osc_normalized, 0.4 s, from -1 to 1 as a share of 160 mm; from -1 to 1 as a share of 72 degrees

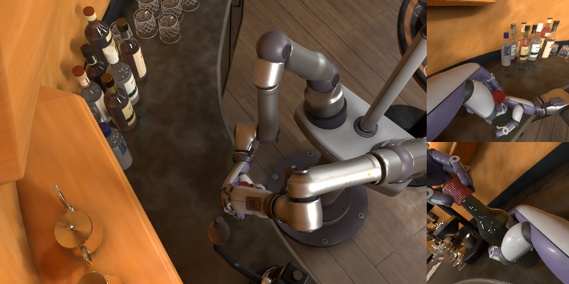R 559 -65 995, 30 94 -18, 95 -30 -1, 31, tips 17 27 135, 25 78 137, 6 72 136, -15 82 132. L 552 -98 1125, -35 -36 -87, -73 69 0, 25, tips 18 -29 136, 24 -70 137, 6 -72 137, -11 -28 70. Camera 858 116 2199, -29 -31 -90, -71 71 -2

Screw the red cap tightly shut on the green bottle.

[0.000, 0.000, 0.000, 0.000, 0.000, 0.000, 0.69, 0.000, 0.000, 0.000, 0.000, 0.000, 0.000, 0.000, 0.000, 0.000, 0.000, 0.000, 0.000, -0.005, 0.001, 0.001, 0.000, 0.004, 0.105, 0.41, 0.001, 0.051, 0.009, 0.001, -0.032, 0.006, 0.000, -0.048, 0.007, 0.000, 0.000, 0.000]
